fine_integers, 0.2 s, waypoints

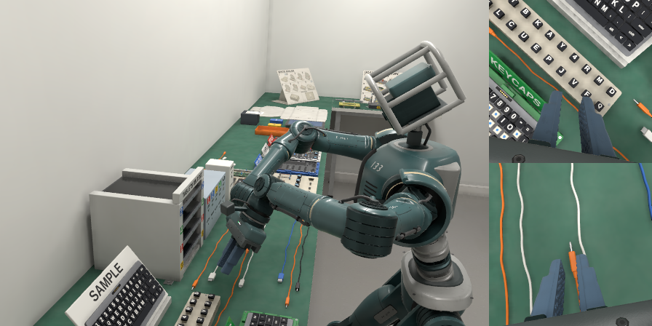R 473 -1 879, 2 -51 -86, -100 -4 0, 15. L 459 347 979, 42 27 -87, 53 -85 0, 20. Base. Camera 239 1263 1544, 19 -93 -31, -98 -21 4
47258,-60,87882,19626,-18850,5308,1465,45911,34750,97882,-27923,-7915,-7479,2025,0,0,0

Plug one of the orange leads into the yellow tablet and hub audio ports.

47294,-4,87577,19423,-19023,5241,1465,45994,34918,97870,-27988,-7737,-7549,2025,-45,0,-1
